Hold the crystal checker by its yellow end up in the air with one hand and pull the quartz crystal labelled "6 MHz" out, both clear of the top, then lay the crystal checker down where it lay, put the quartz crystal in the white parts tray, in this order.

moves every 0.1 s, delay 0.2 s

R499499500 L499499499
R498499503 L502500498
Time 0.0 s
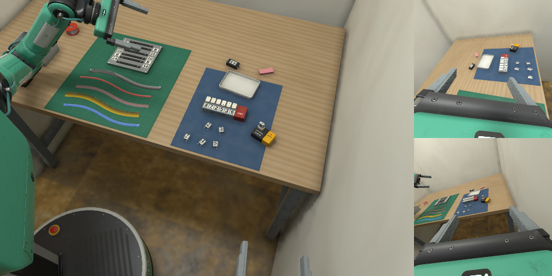C558 R529661286516523596597513481110e453697190 L449656442589545504485539409110e337697451

R496499507499501499491 L506502496500501502497
R493499517496502497500 L514505491500501504500
R490499528494502496489 L523508486500502506497
R489500533493502496500 L527509484501502508500
R490501531494503497500 L526509485501502508500
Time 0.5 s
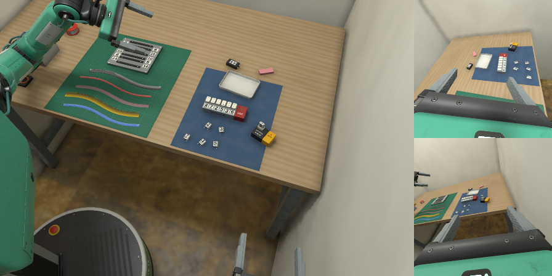C558 R527661291518527595597510478092e454696191 L454658439587548503482538409104e338693454

R491500528495503497500 L524508486500502507500
R490499527494502496490 L522508487500502506497
R491500526494502496500 L520508488500502506500e524473511
R493501524495502497500 L519507489500501505500e535505503
R494501523496502498500 L520506489500502505500e544527496
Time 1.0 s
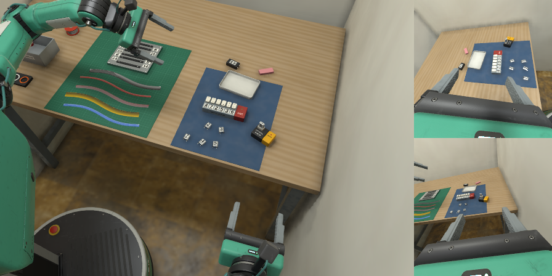C558 R522662308525536590596501473080e460694196 L468663431580560501474536410101e346669466

R493500523496502497500 L520507488500502505500e546529492
R492501528494502496490 L524509485500502506496
R490503540492503495500 L533513479501503509500
R490506550490504494490 L542516476501503512497
R492508553489505494500 L545517475501503512500
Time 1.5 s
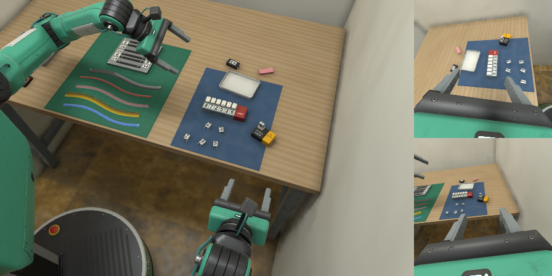C558 R518663325532544584595491469070e470692209 L483668423571570498466532412097e375679463

R493509553489505494489 L544517474501504512497
R495511553489504494500 L542518474501504512500
R499512548490504494493 L542519475501503512497
R502513542491504494500 L543521475500503512500
R504512531494503496500 L542521475500503512497
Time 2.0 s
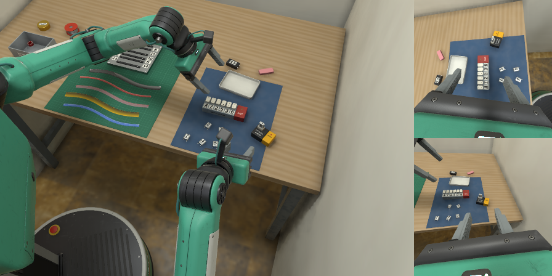C558 R516669354543555571590474465042e481688236 L507679410552585495453524415088e408682450

R503509519496502498500 L541522476501503512500
R502505509498501498500 L541524476501503511496
R500501503499500499500 L540525477501503511500
R500499500500500500497 L539527478500503512497
R499499499 L538530479500503512500
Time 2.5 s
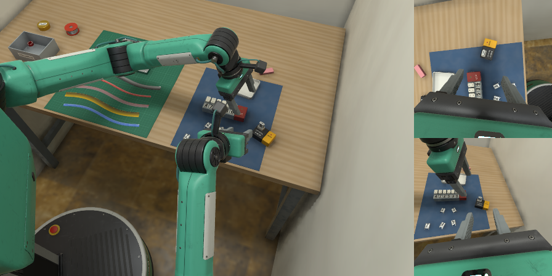C558 R518673364549558565587467464042e483687247 L527690398534594493444514418081e428678436

L533531482500503510500
L527529485501503509500
L520524489501502507497
L512517494500501504500
L505511498500500502500
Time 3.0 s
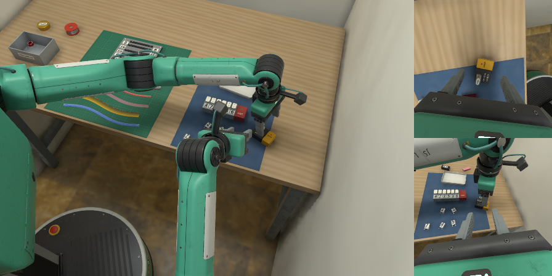C558 R518673364548558565588468464039e483687247 L545705388512599493437502422075e447671414

hold
hold
L499500500
hold
hold
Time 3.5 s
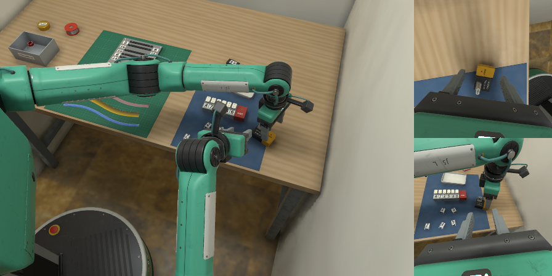C558 R518673364548558566588468464039e483687247 L548709387509599493437500422075e451668406

hold
hold
R498498500 L497498500
hold
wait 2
L498502498
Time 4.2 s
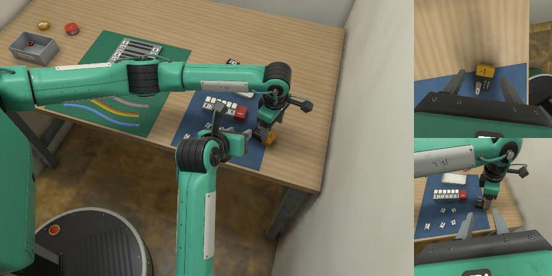C558 R518673364548558565588468464039e483687247 L547709387509599493437500422075e451669407

L497506498500501500500
L496514498
L496520497500501500492
L496522497500501500500
L498518498500501500496e499509493
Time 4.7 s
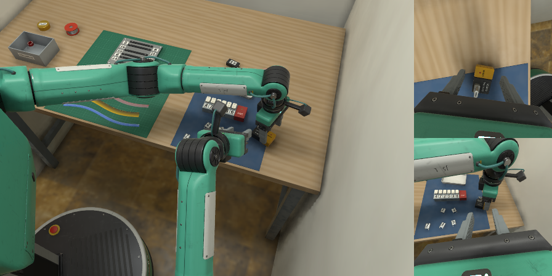C558 R518673364548558566588468464039e483687247 L546715386509599492436500423066e450672407

L499514499e500508491
L499509499
L499503499
hold
L498499500500500499460
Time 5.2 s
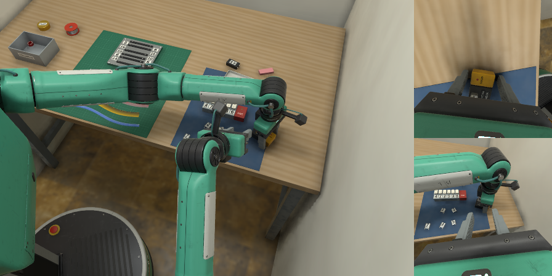C558 R518673364548558565588468464039e483687247 L546722385509599492435500424062e449675405

L498499500500500499460
L499500500500500500460
L499500500500500500490
L499500500500500500490
L499500500500500500490
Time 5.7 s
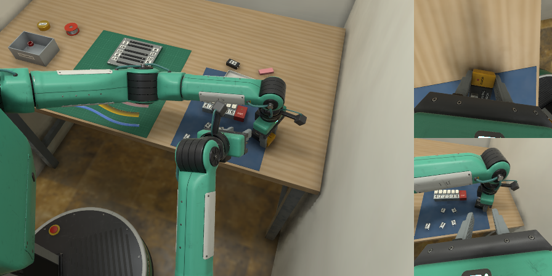C558 R518673364548558566588468464039e483687247 L546722385509599492435500424044e449676406

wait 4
L499498500
L499497500
L499493500
L498489499
L498486499499497500500
L498485499498493501500
L498486499497488502500
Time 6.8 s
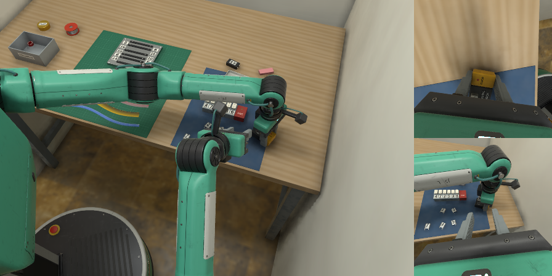C558 R518673364548558565588468464039e483687247 L546720385509599492435500424044e449675406

L498489499496483502500
L497490499495481502500
L497490499495481503500
L497491498495481503500
L498491498496482502500
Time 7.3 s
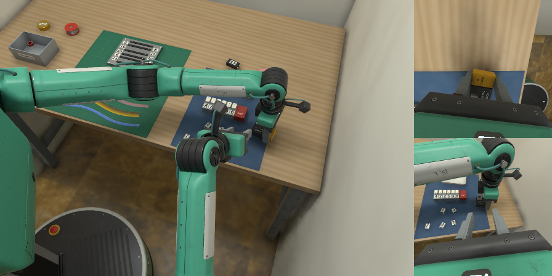C558 R518673364548558566588468464039e483687247 L546714385509599488456493411044e449673407

L497491499496481502500
L497490499495481503500
L497490498495481503500
L497490498495481502500
L496491499495481502500
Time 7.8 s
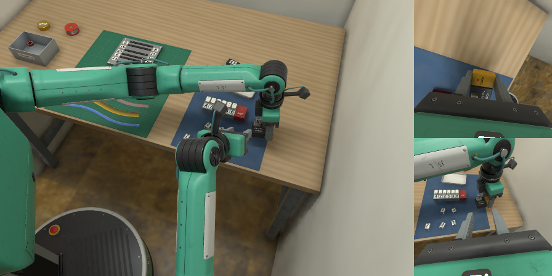C558 R518673364548558565588468464039e483687247 L545709384508598482489483402044e449673407

L496491499495481503500e499504498
L497491499495481503500
L497491498496482502500
L496491499496481502500
L495491498495481503500
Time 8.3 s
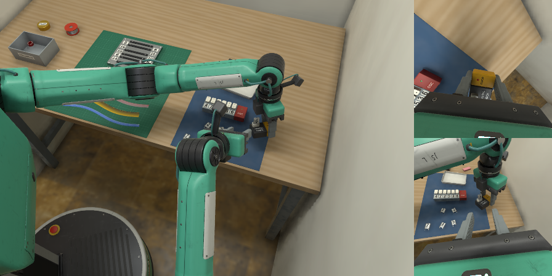C558 R518673364548558565588468464039e483687247 L544705384511597477525475406044e448676408

L495491498495481503500
L496491498495482502500
L496491499495481502500
R500499500 L495492499495481503500
R502501503 L494492499495481503500e497508498
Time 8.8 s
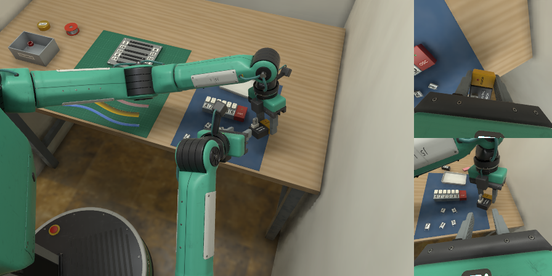C558 R518673364548558566588468464039e483687247 L542701383516595473559469425044e445679411

R505504508 L494492499495482503500
R510508515 L494493498495482502500
R513511519 L495493499496482502500
R511510517 L496495499497486502500
R507506511 L496496499498491502500
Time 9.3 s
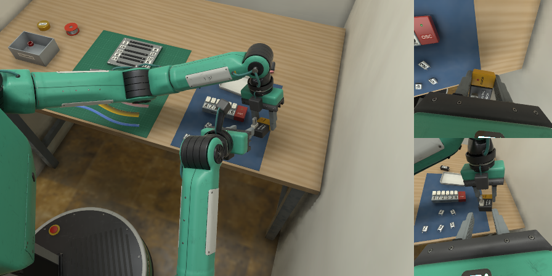C558 R521675367548558565588468464039e483687250 L540697383520593470580467450044e443683411

R503502504 L497497499499496501500
hold
hold
hold
hold
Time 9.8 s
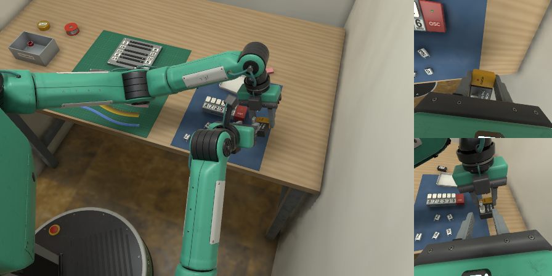C558 R524678372548558565588468464039e483687254 L539696383522593470588468464044e442685411

hold
hold
L500499498
R499499500
L499498499
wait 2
R501500502
R503503505500500499496
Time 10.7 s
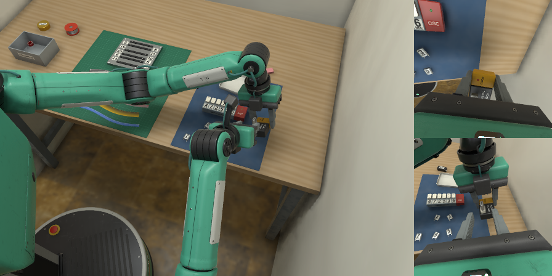C558 R524679373548558565588468464039e483687254 L539696383522593470588468464044e443685411

R505507510
R507511514501499499494
R507511515
R507509512501500499497
R505506509
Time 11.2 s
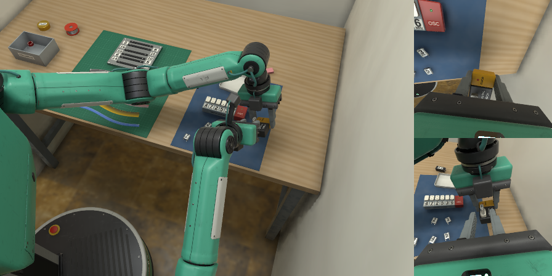C558 R527682378548557566587467465029e482688258 L539696383522593470588468464044e443685411

R503505505
hold
hold
R499498499500500500474
hold
